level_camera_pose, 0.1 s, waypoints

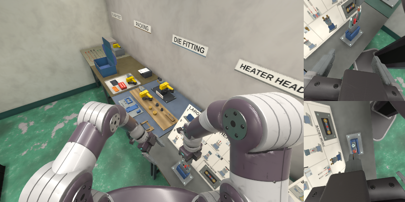R 177 623 240, 9 99 -12, -83 1 -56, 1. L 36 662 292, 63 72 -30, -43 0 -90, 94. Base. Camera 813, 0 69 73, 100 0 0
R544656310509599488417501444001 L509665323563572470457500410094 B500500500

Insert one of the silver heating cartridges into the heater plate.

R544659310509599489417501444000 L509665323563572471458500409094
